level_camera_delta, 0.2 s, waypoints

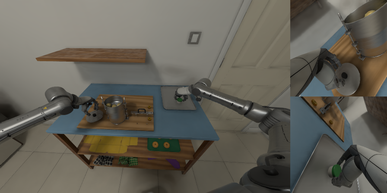R 283 515 617, 13 93 34, -93 0 36, 28, tips 13 17 134, 16 74 136, 6 47 80, -11 44 71. L -359 488 458, 1 100 0, -37 0 -93, 41, tips 14 -22 134, 26 -79 135, 7 -80 135, -11 -44 72. Base. Head -14 38. Camera 553, 0 62 79, 100 0 0

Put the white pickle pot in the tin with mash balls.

R500500500500500500485t500508499i501491497m500500498r500500498 L500500500500500500500t500500500i500500500m501500500r500500500 B500500500
